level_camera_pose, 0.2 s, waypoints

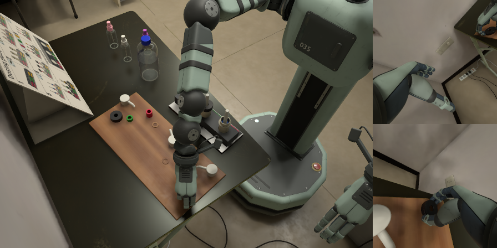R 19 804 307, 0 100 1, -3 1 -100, 35, tips 13 14 105, 20 61 105, 6 62 105, -8 34 55. L 311 612 193, 0 100 0, 73 0 69, 81, tips 13 10 103, 18 -89 104, 3 -89 105, -11 -90 102. Base. Camera 827, 1 83 56, 100 -1 0
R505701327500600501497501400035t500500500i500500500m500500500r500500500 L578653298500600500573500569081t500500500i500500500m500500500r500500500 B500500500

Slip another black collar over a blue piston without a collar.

R505700327500600500497500400019t500509498i499497500m500497499r500500497
